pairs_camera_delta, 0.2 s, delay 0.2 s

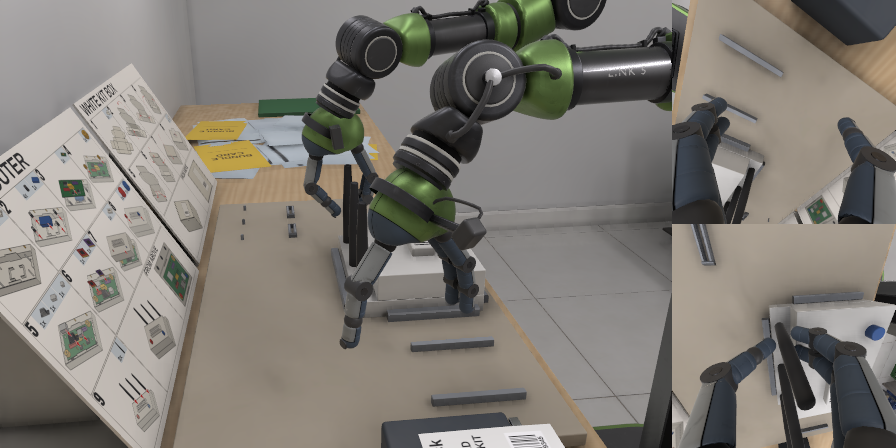R 15 -30 954, 17 90 40, 97 -22 8, 17, tips 0 -18 145, 12 16 146, -12 16 146. L 74 92 640, 1 93 38, -85 21 -48, 122, tips 0 70 145, 12 -69 146, -12 -69 146. Base. Camera 435, -1 -93 -38

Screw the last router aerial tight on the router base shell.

R: position x=+0 y=+0 z=+0 rotation rx=+0.1 ry=+7.3 rz=+2.9 grip=-12 thumb thumb_x=+0 thumb_y=+4 thumb_z=+0 index index_x=+0 index_y=-7 index_z=+0 middle middle_x=+0 middle_y=-7 middle_z=+0 | L: position x=+0 y=+0 z=+0 grip=-1 thumb thumb_x=+0 thumb_y=+0 thumb_z=+0 index index_x=+0 index_y=+0 index_z=+1 middle middle_x=+0 middle_y=+0 middle_z=+0 | base forward=+0 left=+0 turn_left=+0.0
